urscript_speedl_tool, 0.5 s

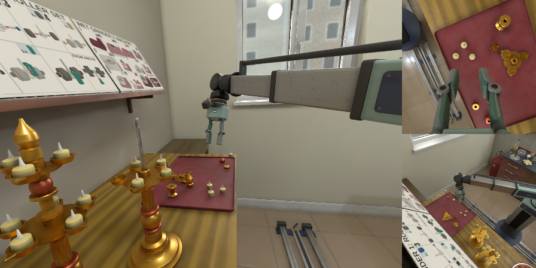R 39 204 680, -19 93 -31, -86 0 51, 34. Camera 403, -1 25 97, 100 6 0

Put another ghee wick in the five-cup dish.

speedl(in_tool([-0.239, 0.030, -0.014, 0.11, -0.27, -0.38]), a=5)
rq_move(163)
